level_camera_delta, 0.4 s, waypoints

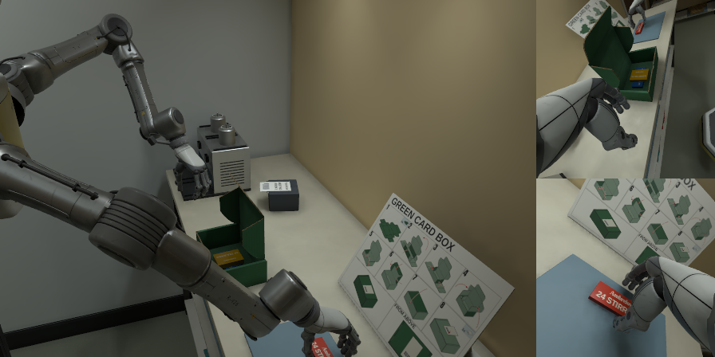R 126 788 742, -1 100 0, 95 1 32, 65, tips 12 10 134, 25 91 135, 7 91 135, -12 92 132. L -264 667 1293, -17 99 -1, -87 -14 48, 52, tips 13 -17 134, 25 -85 135, 6 -85 135, -12 -85 132. Base. Camera 1651, 0 43 90, 100 1 0

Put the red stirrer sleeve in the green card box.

R499519499500500499495t500504500i500497500m500498500r500497500 L500500500500500500501t500500500i500499500m500501500r500500500 B500500500
